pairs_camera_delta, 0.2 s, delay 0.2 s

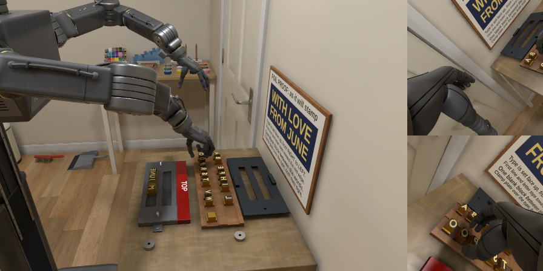R -13 61 944, -1 89 47, 100 -4 8, 32, tips 13 17 105, 20 61 105, 6 62 105, -9 34 56, -18 33 50. L -42 -182 1072, 0 88 47, -99 -8 14, 81, tips 13 10 103, 18 -89 104, 3 -90 105, -11 -90 102, -24 -88 86. Base. Camera 555, 0 -88 -47

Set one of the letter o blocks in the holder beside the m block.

R: position x=+10 y=-3 z=+9 rotation rx=+0.3 ry=+0.2 rz=-0.2 grip=+1 thumb thumb_x=+0 thumb_y=+0 thumb_z=+0 index index_x=+0 index_y=+0 index_z=+0 ring ring_x=+0 ring_y=+0 ring_z=+0 little little_x=+1 little_y=+0 little_z=-1 | L: position x=+0 y=+0 z=-1 | base forward=+0 left=+0 turn_left=+0.0
